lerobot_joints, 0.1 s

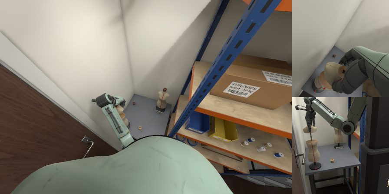R joints -57 16 113 -23 -107 46, 407 403 386, -14 5 -99, 99 3 -13, 57, tips 19 18 149, 28 94 150, 5 94 150, -17 89 145. Torso joints 833. Base. Head 21 52. Camera 100 27 1085, 57 22 -79, 36 -93 0
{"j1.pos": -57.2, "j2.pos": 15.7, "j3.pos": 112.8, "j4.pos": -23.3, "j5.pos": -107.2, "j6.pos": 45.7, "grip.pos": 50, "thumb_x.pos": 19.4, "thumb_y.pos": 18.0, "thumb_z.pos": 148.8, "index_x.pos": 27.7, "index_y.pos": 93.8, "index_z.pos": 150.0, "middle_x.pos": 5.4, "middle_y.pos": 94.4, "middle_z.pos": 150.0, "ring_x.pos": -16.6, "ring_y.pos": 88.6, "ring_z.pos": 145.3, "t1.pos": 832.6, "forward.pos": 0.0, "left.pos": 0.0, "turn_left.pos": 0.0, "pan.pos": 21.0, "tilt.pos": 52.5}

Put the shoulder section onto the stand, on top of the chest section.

{"j1.pos": -57.3, "j2.pos": 15.2, "j3.pos": 112.5, "j4.pos": -23.3, "j5.pos": -106.5, "j6.pos": 46.1, "grip.pos": 37, "thumb_x.pos": 20.2, "thumb_y.pos": 55.1, "thumb_z.pos": 139.9, "index_x.pos": 27.0, "index_y.pos": 72.2, "index_z.pos": 145.9, "middle_x.pos": 5.7, "middle_y.pos": 81.8, "middle_z.pos": 147.6, "ring_x.pos": -15.6, "ring_y.pos": 85.3, "ring_z.pos": 144.4, "t1.pos": 832.7, "forward.pos": 0.1, "left.pos": 0.0, "turn_left.pos": 0.0, "pan.pos": 21.0, "tilt.pos": 52.5}
